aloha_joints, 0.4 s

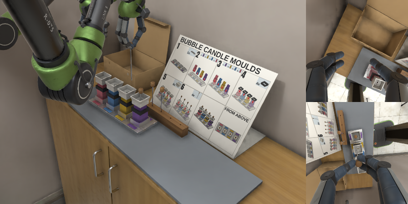R joints -23 17 116 -19 -98 -158, 533 -67 307, -4 -1 -100, -99 15 3, 3, tips 0 -10 144, 12 9 146, -12 11 146. L joints 8 20 96 39 -96 100, 640 235 241, 25 5 -97, 22 -98 0, 62, tips 0 40 145, 12 -39 147, -12 -39 146. Torso joints 837. Base. Camera -136 -716 678, 65 54 -54, 65 -76 3
[0.143, 0.353, 1.674, 0.683, -1.671, 1.749, 0.49, 0.000, 0.040, 0.145, 0.012, -0.039, 0.147, -0.012, -0.039, 0.146, -0.401, 0.289, 2.023, -0.338, -1.716, -2.751, 0.02, 0.000, -0.010, 0.144, 0.012, 0.009, 0.146, -0.012, 0.011, 0.146, 0.837, 0.000, 0.000, 0.000]

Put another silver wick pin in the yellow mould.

[0.144, 0.353, 1.674, 0.684, -1.671, 1.748, 0.49, 0.000, 0.040, 0.145, 0.012, -0.039, 0.147, -0.012, -0.039, 0.147, -0.430, 0.234, 1.970, -0.309, -1.608, -2.738, 0.00, 0.000, -0.001, 0.140, 0.012, 0.002, 0.143, -0.012, 0.002, 0.142, 0.837, 0.000, 0.000, 0.000]
